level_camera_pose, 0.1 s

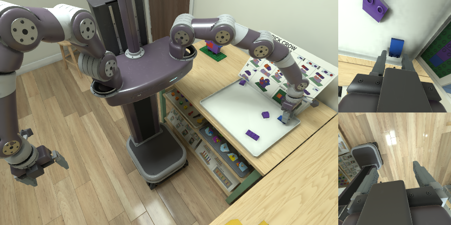R -418 630 220, 0 100 0, -83 0 -55, 94. L 613 827 576, 16 96 -21, 78 0 62, 42. Base. Camera 866, -1 80 60, 100 2 0
R396657305500600500417500445094 L653707394516596479578500562042 B500500500

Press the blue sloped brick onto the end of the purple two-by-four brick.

L653710394517596479578500562042
